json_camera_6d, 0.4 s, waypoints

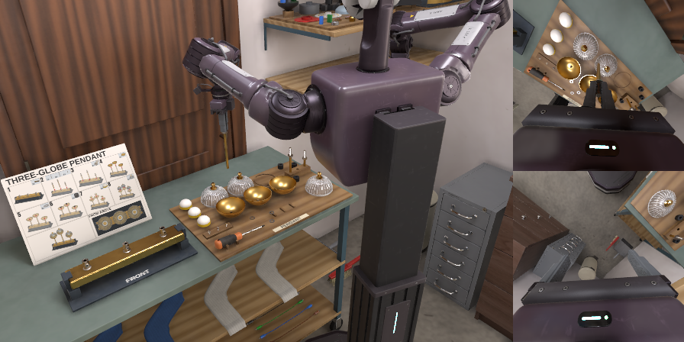R 527 -266 1580, 10 89 44, -98 1 19, 110. L -121 -161 1578, 5 87 49, 30 -48 83, 8. Base. Camera 933, -4 -87 -49
{"right": {"position": [0.527, -0.266, 1.580], "rotation": [-0.167, 0.453, -0.876, -0.981, 0.009, 0.192], "gripper": 0.110}, "left": {"position": [-0.121, -0.161, 1.578], "rotation": [-0.954, -0.102, 0.282, 0.295, -0.482, 0.825], "gripper": 0.008}, "base": [0.000, 0.000, 0.000]}

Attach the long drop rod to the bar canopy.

{"right": {"position": [0.528, -0.265, 1.579], "rotation": [-0.168, 0.453, -0.876, -0.981, 0.007, 0.192], "gripper": 0.110}, "left": {"position": [-0.119, -0.162, 1.577], "rotation": [-0.954, -0.104, 0.282, 0.296, -0.482, 0.825], "gripper": 0.000}, "base": [-0.039, 0.077, 0.232]}
